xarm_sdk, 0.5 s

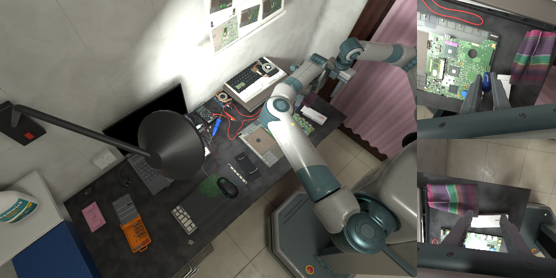R 497 -348 148, 0 0 -100, -100 1 0, 60. L 554 -214 115, 0 1 -100, 36 -93 0, 19. Base. Camera 252 577 1131, 39 -27 -88, -65 -76 -5
right.set_servo_cartesian([496.8, -347.5, 147.6, 179.9, -0.1, -90.6])
right.set_gripper_position(399)
left.set_servo_cartesian([554.2, -213.8, 114.9, -179.7, -0.2, 21.2])
left.set_gripper_position(127)
base.move(0.0, 0.0, 0.0)

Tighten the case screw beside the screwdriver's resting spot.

right.set_servo_cartesian([496.8, -347.4, 147.4, 179.9, -0.1, -90.6])
left.set_servo_cartesian([553.9, -213.2, 110.9, -179.7, -0.1, 49.3])
left.set_gripper_position(0)
